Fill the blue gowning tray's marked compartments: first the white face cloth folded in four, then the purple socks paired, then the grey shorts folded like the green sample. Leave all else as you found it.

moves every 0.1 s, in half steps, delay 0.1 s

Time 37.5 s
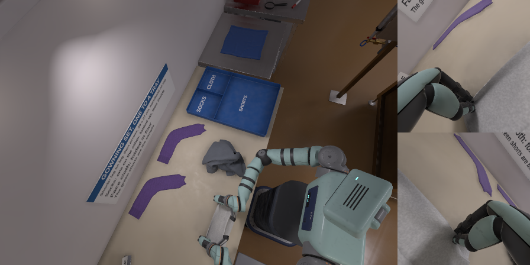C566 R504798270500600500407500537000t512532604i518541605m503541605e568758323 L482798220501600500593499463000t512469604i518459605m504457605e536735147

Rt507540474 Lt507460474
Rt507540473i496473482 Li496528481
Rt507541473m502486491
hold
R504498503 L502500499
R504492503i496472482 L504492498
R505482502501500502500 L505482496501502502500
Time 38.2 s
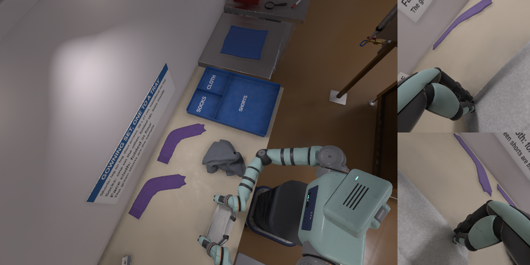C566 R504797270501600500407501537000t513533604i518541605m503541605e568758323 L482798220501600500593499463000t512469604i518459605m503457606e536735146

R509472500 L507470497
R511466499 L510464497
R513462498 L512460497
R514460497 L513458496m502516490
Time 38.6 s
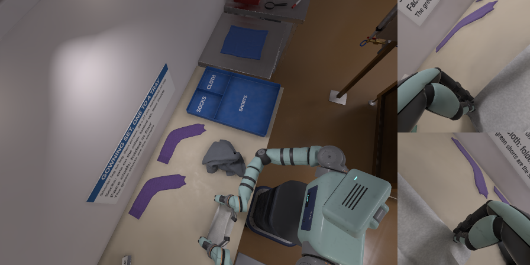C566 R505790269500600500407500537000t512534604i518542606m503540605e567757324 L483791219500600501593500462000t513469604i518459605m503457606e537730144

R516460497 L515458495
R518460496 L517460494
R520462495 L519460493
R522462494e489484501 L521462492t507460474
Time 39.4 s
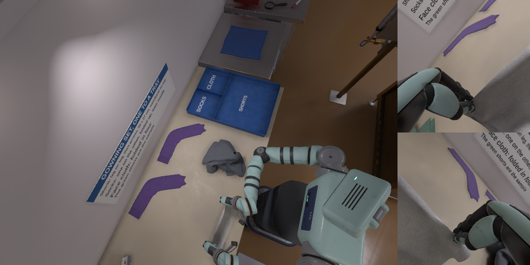C566 R513775266499600500407499537000t512534604i518542606m503540605e563748325 L491776216500600500593500462000t512468604i518458605m503457606e542716139

R527474491e484452508 L526474490
R523478493e486456507 L524478490
R522484496e489464505 L521482492
R517490498e493476503 L515488495
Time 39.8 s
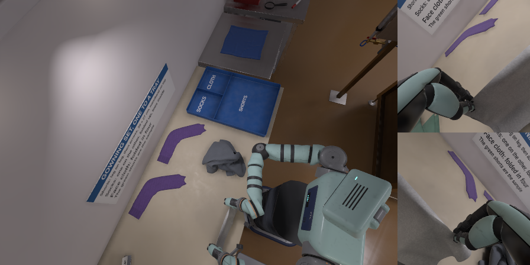C566 R518771264499600500407499537000t512535604i518542606m503540605e560739327 L496771214500600501593500462000t512468604i518458605m503457606e546710137

hold
hold
hold
hold
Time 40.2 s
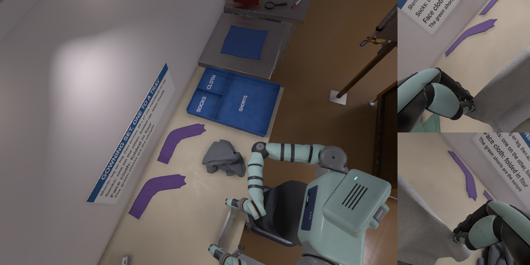C566 R519771264500600500407500537000t512535604i518542606m503540605e560737327 L497771213500600500593500462000t512468604i518458605m503457606e547709137

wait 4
R502498504
R495500504 L495500503
R488504508e499494503 L487502506
R481508511e499486507 L482504509498500501500
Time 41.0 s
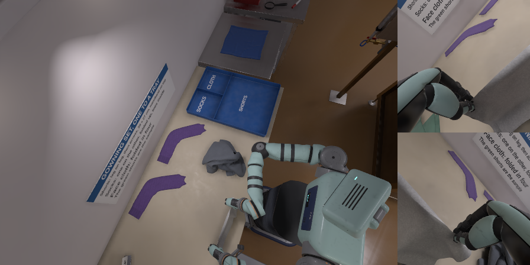C566 R517771264500600500407500537000t512535604i518542606m503540605e560737327 L495772214500600500593500462000t512468604i518458605m503457606e545711138

R475510512 L477508511
R471512514500500500500 L472514511
R472516516 L472516511
R471520514 L473516513
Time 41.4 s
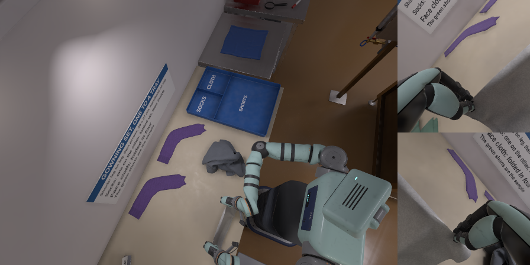C566 R511775267500600500407500537000t512535604i518542606m503540605e560738328 L489775216500600500593500462000t512468604i518458605m503457606e541717140

R473522513 L475518512
R476524514 L476522510
R477526513 L479526508
R479528512 L480528510
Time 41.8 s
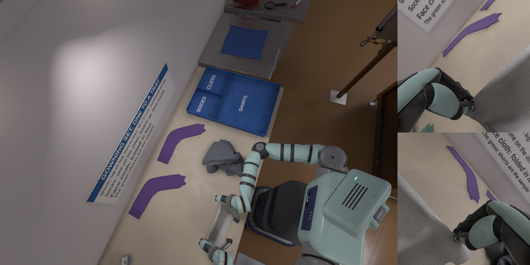C566 R505780269500600500407500537000t512535604i518542605m503540605e561741328 L484780219500600500593500462000t512468604i518458605m503457606e537724143

R481530511m502486491 L480530510
R481532511 L481530507
R479532512 L481530507
R479530512t507538474 L481530507
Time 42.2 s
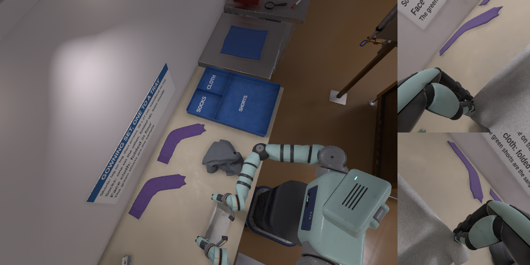C566 R500788271500600500407500537000t512535604i518542605m503540605e562744327 L479788221500600500593500462000t512468604i518458605m503457606e535731147

R481530511 L480528510
R481528511 L480526510
R483524511 L483522506
R486518509 L487516504
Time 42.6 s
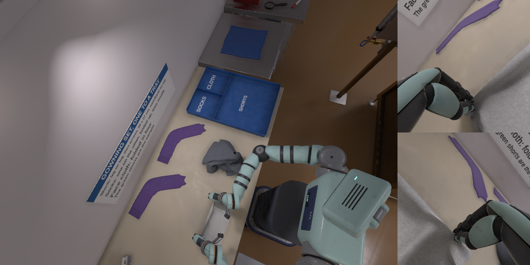C566 R495794273500600500407500537000t512536603i518541605m503541605e562746325 L474794223500600500593500462000t512468604i518458605m503457606e533736150

R491514509 L491512504
hold
hold
hold
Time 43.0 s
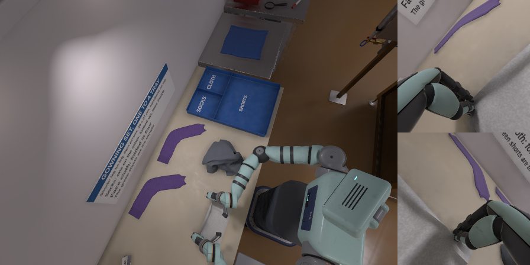C566 R494796274500600500407500537000t512536603i518540605m503541605e562747324 L473796223500600500593500462000t512468604i518458605m503457606e532738151

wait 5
Rt507537475 Lt507460475
R502500504t506533479i496477485m502489493 L499496498t506464479i496525485m502513491
Rt503520491i498487494m501495497 Lt503477490i498514493m501507495
R500498504t501498500i500505500m501507500 L500496500t501499499i500493500m501494498
Rt501487501i500515501m500514500 L498496501t500510501i500484501m501486500
Rt501479501i499522500m501521500 Lt500517500i499478499m502482499
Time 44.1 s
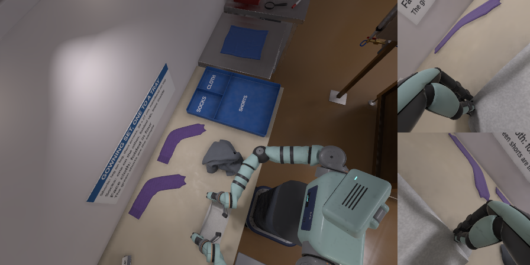C566 R493796274500600500407500537000t511534604i518544606m503545605e562746324 L472796223500600500593500463001t513468604i518454606m503454605e532738152

Rt501481500i499518498 Li499484499m501486500
Rt500491500i500508499m500507500 Lt500507500i500494499m500494500
Rt500499500i500501500 Lt500501500i500501500
Lm499501500
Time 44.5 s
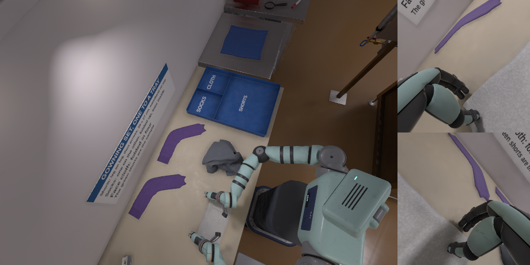C566 R493796274500600500407500537033t513516604i518562605m503562605e562747324 L472796223500600500593500462032t513483604i518437605m504438605e532738152

hold
Ri500499500
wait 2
R501484502t500499500i500501500m500501500 L503482501t500501500i500499500m500499500
R501470502t500497500i500503500m500503500 L503468501t500503500i500497500m500497500
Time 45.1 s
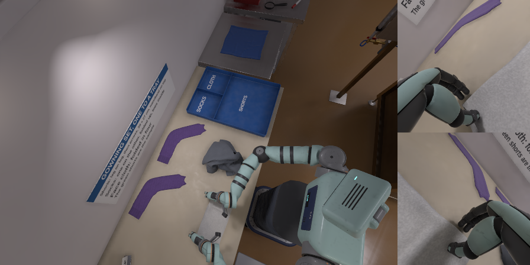C566 R493796274500600500407500537031t513518605i518561605m503561605e562746325 L472796223500600500593500462030t513482604i518439605m503439605e532737152

R502460504 L503460501500498500500
R502454504500498500500 L500456500500500500500
R504454505500488500500 L500456500500512500500
R506456504500478500500 L503458501500522500500
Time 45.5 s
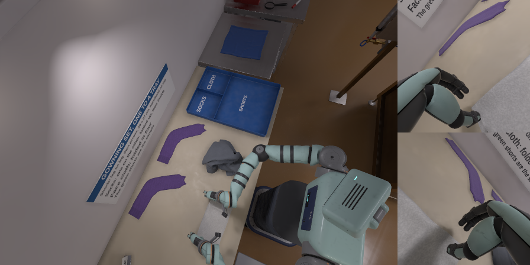C566 R493788275500600500407500535036t513515605i518564605m503564605e561742327 L472788223500600500592500461036t513485604i518436605m503436605e532732150

R508458503500472500500 L502460499500528500500
R509460505500472500500t500499500e501476529 L502462499500528500500t500501500i500499500m500499500
R511460504500472500500 L500464500500528500500
R512462503500472500500i500501500m500501500 L499466498500528500500
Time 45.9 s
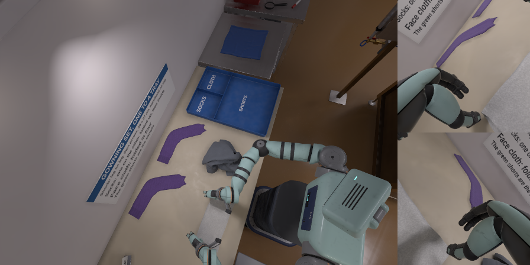C566 R494779275500600501401500516037t513515605i518564605m503564605e562738334 L472780223500600500582500443037t513485604i518436605m503436605e533727148

R513464505499472498500 L501468497502528499500
R515466504499472498500 L500470496502528499500
R519470502500472500500 L500472496500528500500
R521474503500474500500t500499500 L501476497500528500500t500501500m500499500
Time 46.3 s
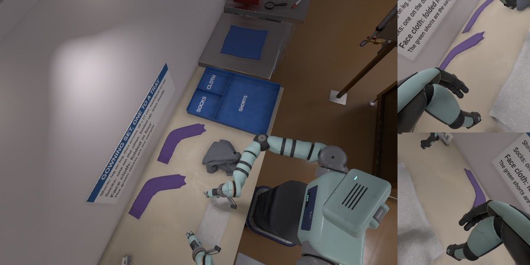C566 R497772276500600500400500493038t512514605i518565605m503565605e563735339 L471774222500600500568500427037t513486604i518435605m503435605e533724148

R521476503498474501500 L500478496500528500500
R523480502500472500500i500501500m500501500 L500482496500528500500i500499500
R523486502499474498500 L500486496498524501500
R523488502499478498500 L500490496498522501500
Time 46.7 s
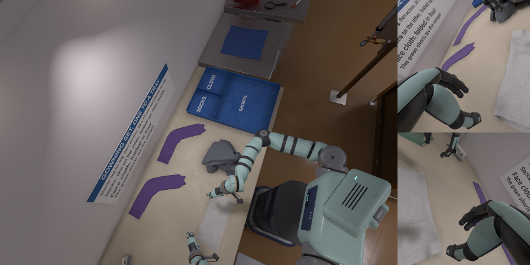C566 R501768276500600501404500473039t512514605i518565605m503565605e566735344 L471770221500600500551500414039t513486604i518435605m503434605e532724148

R519492502500482500500 L503494496500518500500
R516496501500486500500 L503494496500514500500
hold
hold
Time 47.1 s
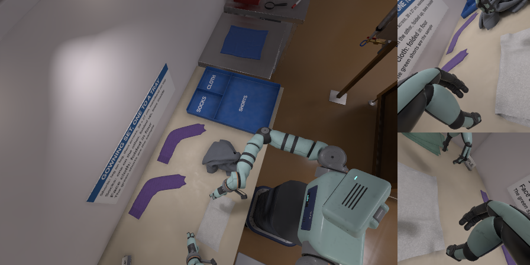C566 R505767276500600500408500461040t512514605i518566605m503566605e567735347 L470769220500600500540500408039t513486604i518435605m503434605e532725149

hold
R506506495500498500500m500499500
R509514487500494500500t500501500i500499500m500498500
R509524482500492500500t501505499i500497500m500499500
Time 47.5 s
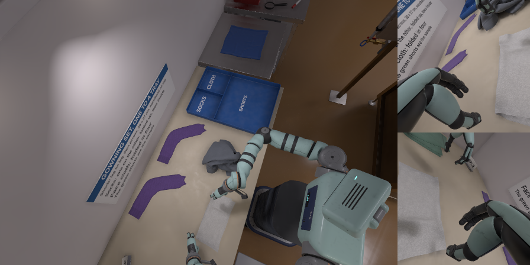C566 R505768275500600500408500460040t512514605i518566605m503565605e567736346 L470769220500600500540500408039t513486604i518435605m503434605e532725149

R510530480500492500500t500502500i500498500m500498500
R512536479500490500500t500506499i500497500
R514542478498490501500t501513498i500492499m500495499
R513544480498490501500t500502500i500498500m500499500
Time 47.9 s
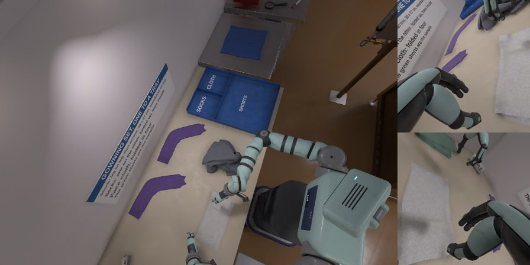C566 R507776270500600500412500453032t513518604i518562605m503563605e567742343 L470769220500600500540500408039t513486604i518435605m503434605e532725149

R511544486500488500500t500507499i500494499m500496500
R508546489500490500500t499494501i500502501m500500501
R506546495500492500500
R506544499
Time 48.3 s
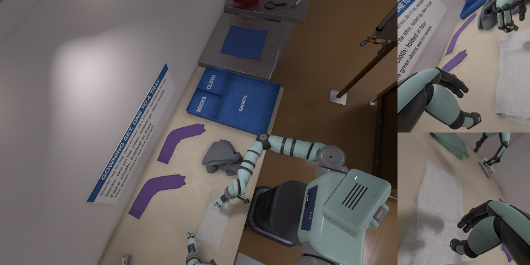C566 R509787267500600500415500447025t513522604i518559605m503560605e569749341 L470769220500600500540500408039t513486604i518435605m503434605e532725149

R506538499498498501500i500501500
R506530499
R504522500
R503510501
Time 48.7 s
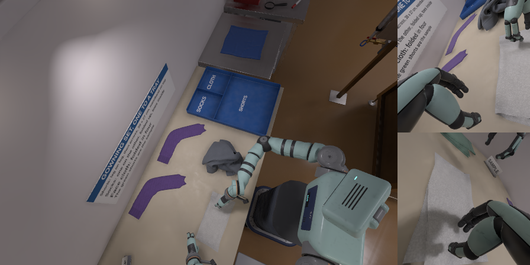C566 R509795266500600500416500445030t512518604i518560606m503561605e571753341 L470769220500600500540500408039t513486604i518435605m503434605e532725149

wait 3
R503498501
hold
R503498501
hold
R503498501
R503500501
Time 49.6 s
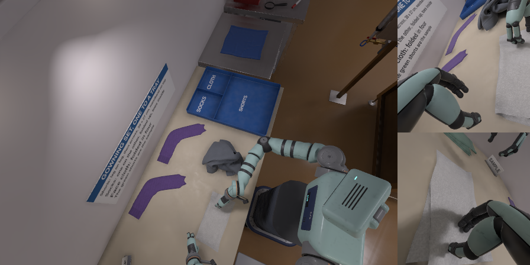C566 R509797266500600500416500445030t512518604i518560606m503561605e571754340 L470769220500600500540500408039t513486604i518435605m503434605e532725149

hold
hold
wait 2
R506498499
R507498497
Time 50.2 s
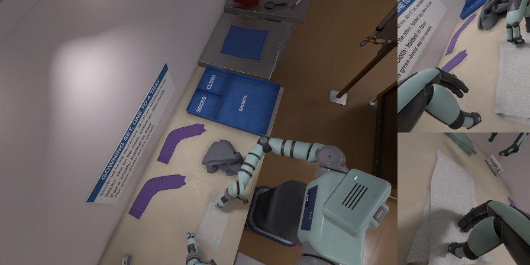C566 R509797266500600499416500445030t512518604i518560606m503561605e571754340 L470769220500600500540500408039t513486604i518435605m503434605e532725149

R509498496
R509498496
R510500493
R510500493
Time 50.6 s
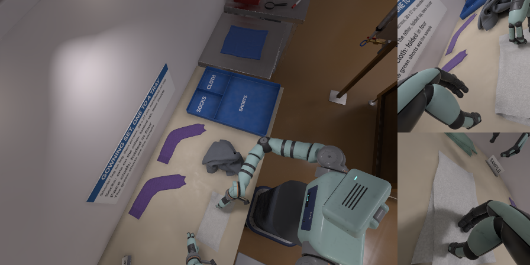C566 R511797265500600499416500445030t512518604i518560606m503561605e571755340 L470769220500600500540500408039t513486604i518435605m503434605e532725149

R510498493
R510498493t501500500
R510500493
R509500496m501500500
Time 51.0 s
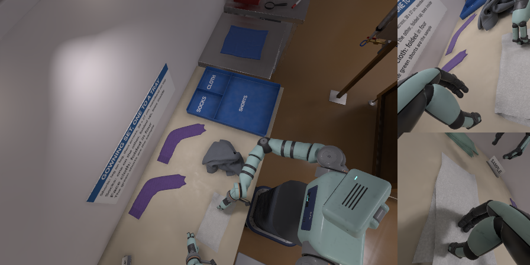C566 R512798263500600500416500445030t512518604i518560606m503561605e571755339 L470769220500600500540500408039t513486604i518435605m503434605e532725149

R507500497503500501500
R505500497
R504500500500500500500
hold
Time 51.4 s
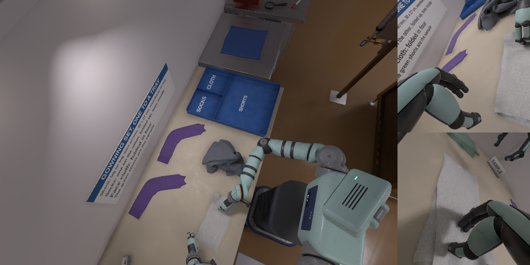C566 R513798263500600500416500445030t512518604i518560605m504561605e571755339 L470769220500600500540500408039t513486604i518435605m503434605e532725149

R503500501t501499501
hold
R503498501t501498501i500501500m499500500 L504498503500504500500t500501500
R503494501500498500500 L506498508500508500500
R503490501t501497500i500502500m500501500 L510500515500514500500i500499500
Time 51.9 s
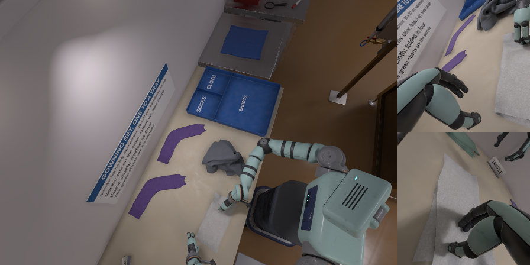C566 R513797262500600501417500445031t513518605i518561605m503561605e571755339 L471769220500600500537500407040t513487604i518435605m503434605e531726149

R503486501500498500500i500501500 L513502523500520500500
R503482501500496500500i500501500m500502500 L517504525500524500500t500501500m500499500
R502480499498496501500i500501500 L518506527500526500500
R503480496498496501500t500499500i500502500m500502500 L518508529500528500500i500499500
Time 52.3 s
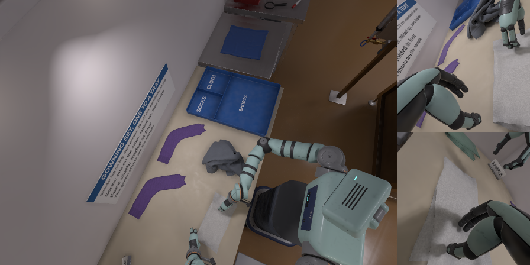C566 R513795262500600500418500443035t513516605i518562605m503563605e570753339 L473771226500600500520500402041t512488604i518434605m503434605e529729153

R505482496500494500500 L519510531500530500500
R503484496500494500500t500498500i500502500m500502500 L519510531501530502500t500501500m501499500
R502486495500496500500 L519510531501528502500
R503488492500492500500t500498500i500502500m500502500 L520512532500528500500m500499500
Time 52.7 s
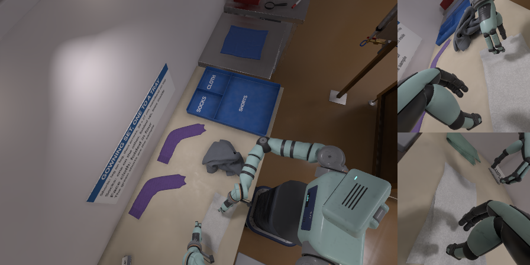C566 R513792261500600500420500440038t513514605i518565606m503565605e569751339 L477774232500600500497500400042t512488604i518433605m504433605e526733158

R503490488500486500500 L522514532500526500500
R498492479500482500500 L523514533500524500500
R495492462500476500500t500499500m500501500 L525514537500524500500
R490494447498472501500t500499500i500501500 L525518539500524500500
